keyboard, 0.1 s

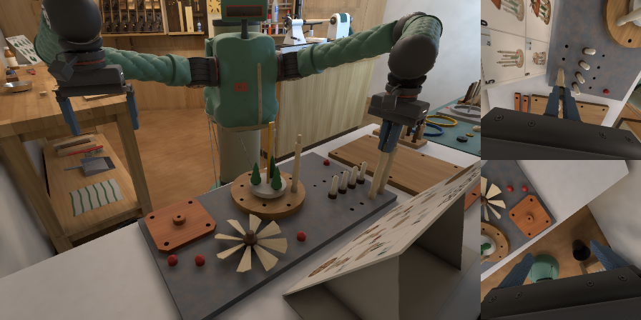R -292 216 528, 0 100 0, -98 0 -22, 110. L 357 305 586, 0 100 0, -55 0 83, 9. Camera 1287, -1 50 87, 100 2 0

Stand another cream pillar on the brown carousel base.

L> r10 x9
